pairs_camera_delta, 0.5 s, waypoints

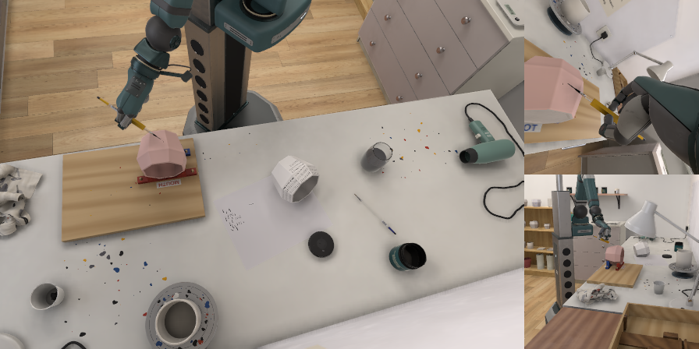R -340 -135 776, -49 40 77, -29 76 -58, 3, tips 18 31 106, 19 55 108, 6 42 69. Base. Camera 891, 12 -39 -91

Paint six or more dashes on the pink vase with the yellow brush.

position x=-7 y=+1 z=+8 rotation rx=-0.1 ry=+0.3 rz=+0.7 grip=-2 thumb thumb_x=+0 thumb_y=+1 thumb_z=-1 index index_x=+0 index_y=-2 index_z=-1 middle middle_x=+0 middle_y=+0 middle_z=+0 | base forward=+0 left=+0 turn_left=+0.0
